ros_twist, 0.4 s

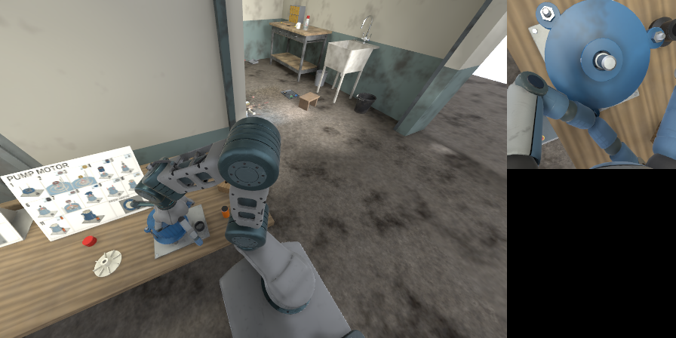R 392 278 134, 18 9 -98, 43 -90 0, 0, tips 0 -8 126, 126 0 136, 0 8 126, -129 0 133. Base. Camera 12 132 733, 62 -27 -74, -39 -92 0

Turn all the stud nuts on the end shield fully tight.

twist: {linear: {x: 0.001, y: -0.001, z: 0.000}, angular: {x: 0.00, y: 0.00, z: -0.45}}
gripper: {position: 0.000}
thumb: {thumb_x: 0.000, thumb_y: 0.000, thumb_z: 0.000}
index: {index_x: 0.000, index_y: 0.000, index_z: 0.000}
middle: {middle_x: 0.000, middle_y: 0.000, middle_z: 0.000}
ring: {ring_x: 0.000, ring_y: 0.000, ring_z: 0.000}
cmd_vel: {linear: {x: 0.000, y: 0.000}, angular: {z: 0.000}}
